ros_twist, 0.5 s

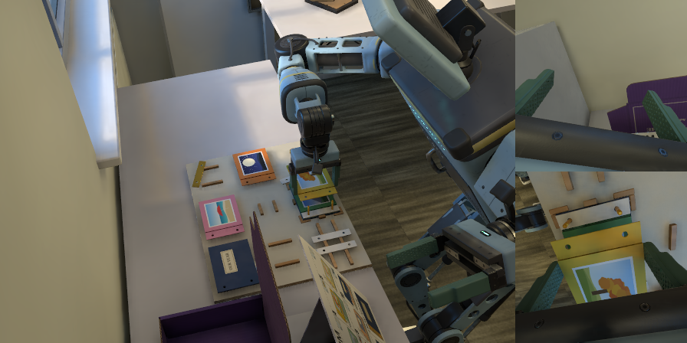R 378 -140 855, 0 -1 -100, 100 -1 0, 98. L 430 464 1247, 99 7 -8, 3 -90 -44, 110. Base. Camera 693 872 1855, -12 -74 -66, -97 23 -8

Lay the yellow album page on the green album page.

right_twist: {linear: {x: -0.002, y: 0.020, z: -0.008}, angular: {x: 0.02, y: 0.00, z: 0.00}}
right_gripper: {position: 0.087}
left_twist: {linear: {x: 0.000, y: 0.000, z: 0.000}, angular: {x: 0.00, y: 0.00, z: 0.00}}
left_gripper: {position: 0.110}
cmd_vel: {linear: {x: 0.000, y: 0.000}, angular: {z: 0.000}}
